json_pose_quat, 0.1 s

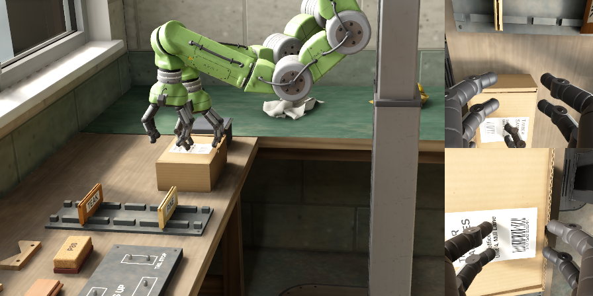R 397 73 101, -14 0 -99, -99 1 14, 63, tips 18 -38 146, 18 41 146, -18 38 147, -18 -38 145. L 448 224 168, 11 0 -99, 99 1 11, 50, tips 18 33 146, 18 -33 147, -18 -33 147, -18 32 146. Base. Camera -35 1810 745, 20 -92 -35, -98 -19 -5
{"right": {"position": [0.397, 0.073, 0.101], "rotation": [0.050, 0.701, -0.709, -0.051], "gripper": 0.063, "thumb": [0.018, -0.038, 0.146], "index": [0.018, 0.041, 0.146], "middle": [-0.018, 0.038, 0.147], "ring": [-0.018, -0.038, 0.145]}, "left": {"position": [0.448, 0.224, 0.168], "rotation": [0.038, 0.704, 0.709, 0.037], "gripper": 0.050, "thumb": [0.018, 0.033, 0.146], "index": [0.018, -0.033, 0.147], "middle": [-0.018, -0.033, 0.147], "ring": [-0.018, 0.032, 0.146]}, "base": [0.000, 0.000, 0.000]}

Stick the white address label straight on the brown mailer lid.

{"right": {"position": [0.394, 0.072, 0.097], "rotation": [0.055, 0.701, -0.709, -0.054], "gripper": 0.071, "thumb": [0.018, -0.049, 0.146], "index": [0.018, 0.038, 0.147], "middle": [-0.018, 0.037, 0.146], "ring": [-0.018, -0.048, 0.146]}, "left": {"position": [0.449, 0.224, 0.167], "rotation": [0.037, 0.704, 0.708, 0.036], "gripper": 0.049, "thumb": [0.018, 0.033, 0.147]}}
